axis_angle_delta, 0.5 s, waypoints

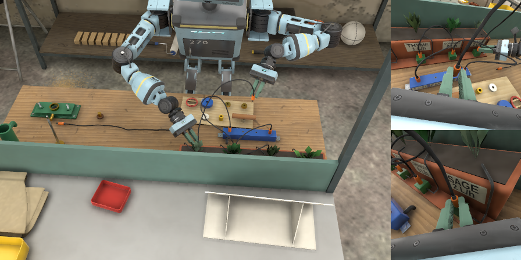R 697 -21 61, 62 63 -47, 71 -70 0, 12. L 514 219 196, 78 -37 -50, -42 -91 0, 12. Base. Camera 1731 64 1398, -64 -5 -77, -8 100 -1

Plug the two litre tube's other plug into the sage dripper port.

right position: -0.1 -0.1 -1.9; rotation: -0.64 0.76 -0.14 2.7; gripper: 0.0
left position: 0.1 0.0 0.0; gripper: 0.0
base: 0.0 0.0 0.0
